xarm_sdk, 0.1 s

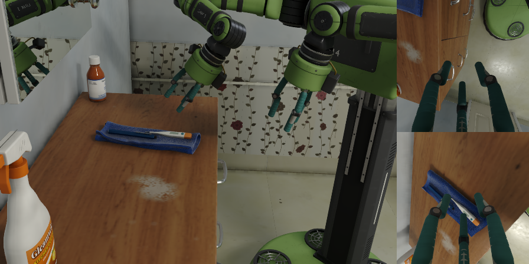R 435 -291 934, 32 -44 -84, -95 -17 -28, 49. L 411 37 998, 11 -24 -96, -98 16 -15, 49. Camera 1160 557 1429, -61 -64 -47, -74 68 3
right.set_servo_cartesian([435.0, -290.8, 934.0, -161.8, -28.2, -88.6])
right.set_gripper_position(406)
left.set_servo_cartesian([410.9, 36.7, 998.4, -170.9, -12.5, -101.2])
left.set_gripper_position(412)

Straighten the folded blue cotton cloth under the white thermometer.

right.set_servo_cartesian([393.0, -339.0, 945.9, -167.6, -20.5, -86.7])
right.set_gripper_position(404)
left.set_servo_cartesian([410.5, 36.1, 997.9, -170.9, -12.3, -101.2])
